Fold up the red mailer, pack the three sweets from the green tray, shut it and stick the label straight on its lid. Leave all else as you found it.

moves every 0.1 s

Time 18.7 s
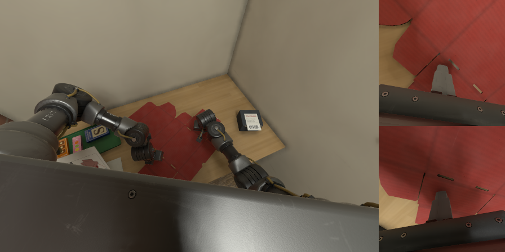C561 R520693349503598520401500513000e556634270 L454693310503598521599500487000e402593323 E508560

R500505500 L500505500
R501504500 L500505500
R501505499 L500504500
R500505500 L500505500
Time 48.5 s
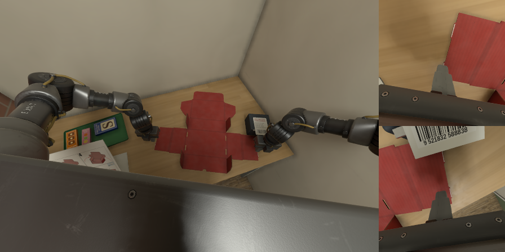C561 R595689320497600500600503491000e634581288 L446688334503600500600497491000e395583325 E508560

R522520526 L483521530500500504500
R510514516500500498500 L493514518e510503503
L498505507501500501500
R500500500501500499500 L500499501
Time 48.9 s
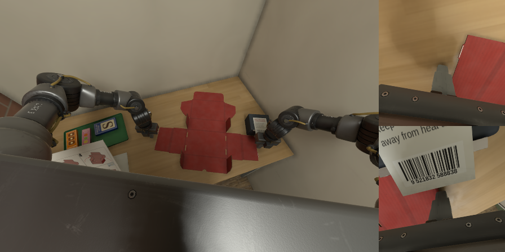C561 R599694326500600499600500491000e629584291 L443693341500600499600500491000e399584326 E508560

hold
hold
R500500500
R501500500 L501501500
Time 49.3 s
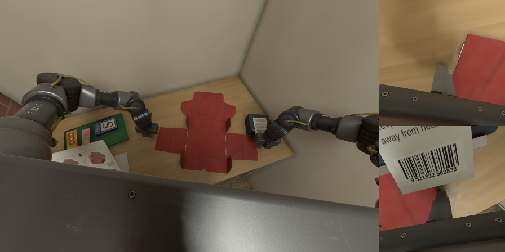C561 R599693326500600500600500491000e629584291 L443693341500600500600500491000e399584326 E508560

R506501499 L506501500
R510502497 L510502499
R509505497 L509504499
R503507499 L505507499
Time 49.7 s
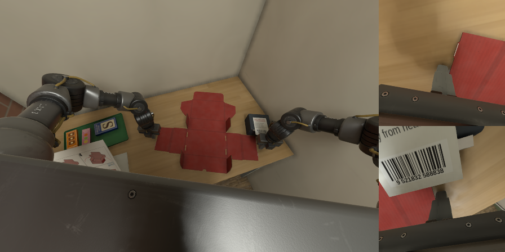C561 R601695325500600500600500491000e630584290 L446695340500600500600500491000e401585327 E508560

R497506501 L503506500
R495504501 L503505500
R495502501 L504502500
R496501500 L504501500
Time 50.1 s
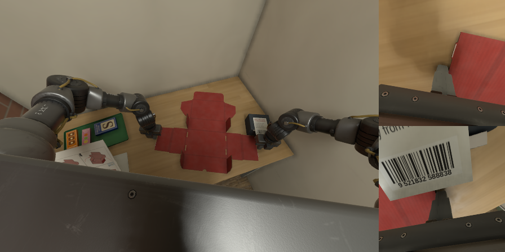C561 R600696326500600500600500491000e629585290 L448696340500600500600500491000e403587327 E508560

R495500500 L501500500
R493500500 L495500500
R488500500 L489500500
R483500501 L483500501
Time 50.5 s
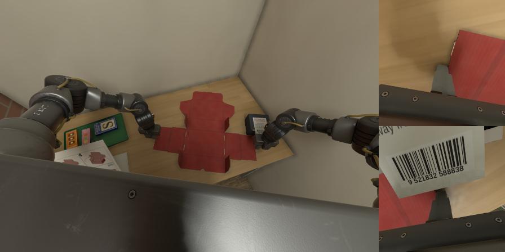C561 R597697326500600500600500490000e628586291 L446696340500600500600500491000e401586326 E508560

R477500501 L478500501
R474500501 L474500501
R471500501 L471500501
R472499502 L471500501
